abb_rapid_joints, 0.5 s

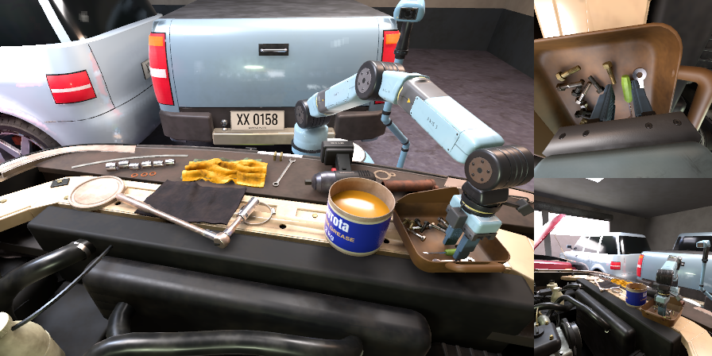R joints -76 52 -10 47 8 81 98, 424 821 22, 0 0 -100, 49 87 0, 32. Camera 1043 971 562, -44 -68 -59, -84 55 -1
MoveAbsJ [-76.3,52.3,-10.4,47.0,8.3,81.1,97.8], vmax, fine, tool0;
g_MoveTo 31.7;

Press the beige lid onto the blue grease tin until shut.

MoveAbsJ [-76.1,48.4,-10.3,44.4,8.0,83.0,97.5], vmax, fine, tool0;
g_MoveTo 31.6;
